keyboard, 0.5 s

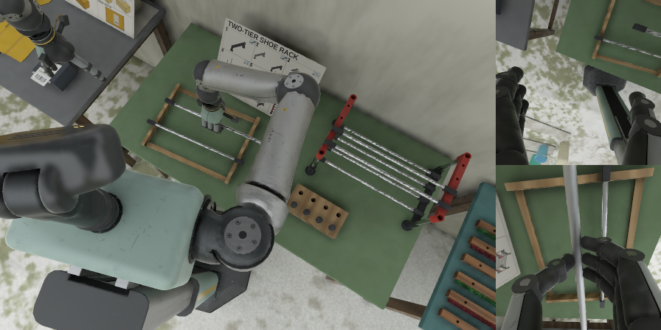R -124 1081 487, 0 100 1, -43 1 -90, 6, tips 0 -13 144, 23 11 146, 0 11 146, -23 11 146. L -508 817 530, 0 100 -1, 97 0 -24, 126, tips 0 76 145, 23 -74 147, 0 -74 147, -23 -74 147. Base. Camera 1260, -1 96 29, 100 1 0

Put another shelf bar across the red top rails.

R> d86 r77 s16 e1 x6
